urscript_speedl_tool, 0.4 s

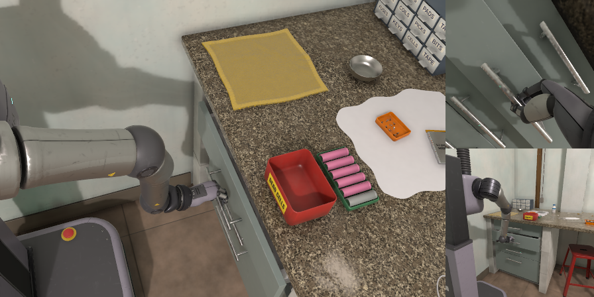R 50 972 547, 45 88 17, 82 -48 31, 0, tips 14 37 102, 18 46 105, 4 44 104, -10 48 102. Camera 1524, 5 81 59, 100 -7 0

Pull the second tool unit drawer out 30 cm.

speedl(in_tool([-0.001, -0.173, -0.092, 0.07, 0.00, 0.02]), a=5)
rq_move(255)
set_thumb([0.000, 0.000, 0.000])
set_index([0.001, 0.005, 0.005])
set_middle([0.000, 0.004, 0.003])
set_ring([0.000, 0.000, 0.000])
